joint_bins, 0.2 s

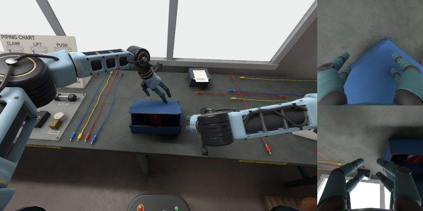R joints 95 50 -107 144 47 -92 10, 398 -158 139, 56 -14 -81, 8 99 -11, 27, tips 19 -21 131, 19 22 131, -19 21 131, -19 -22 131. L joints 98 16 -110 69 -66 60 -82, 567 0 126, 6 -33 -94, -62 -75 22, 93, tips 19 54 131, 19 -54 131, -19 -54 131, -19 57 130. Torso joints 661. Base. Head 0 51. Camera 130 -1 576, 63 0 -77, 0 -100 0

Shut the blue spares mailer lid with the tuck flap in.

130 147 136 125 159 145 102 63 128 128 128 128 128 128 128 128 128 128 128 128 122 126 127 124 126 124 126 212 128 128 128 128 128 128 128 128 128 128 127 128 128 128 128 128 128 128
